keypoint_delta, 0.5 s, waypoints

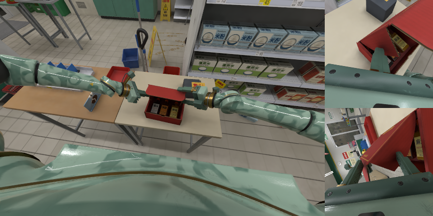R 103 438 331, -76 43 48, 39 90 -19, 80. L -84 482 373, 71 63 30, 38 0 -92, 0. Base. Camera 1451, 0 86 51, 100 0 0

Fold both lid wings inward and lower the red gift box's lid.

R495518480501495500504487523 L498511492500501499500501499 B500500500
